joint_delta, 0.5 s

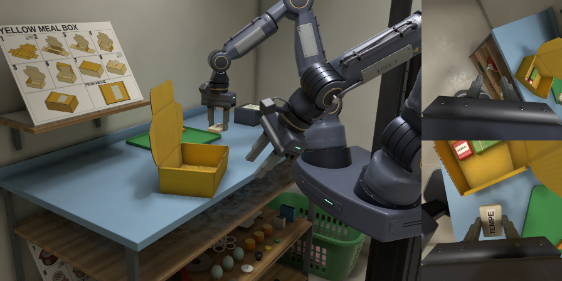R joints 3 7 -17 113 -21 55 -51, 356 -358 946, 0 0 -100, 68 -74 0, 44. L joints 7 6 8 116 6 34 -3, 456 175 1015, 42 -38 -82, 0 -91 42, 40. Torso joints 485. Base. Camera 815 947 1346, -30 -90 -31, -95 31 1

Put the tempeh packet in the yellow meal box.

R423632579472488453517496 L500499500501501500499500 B500500500
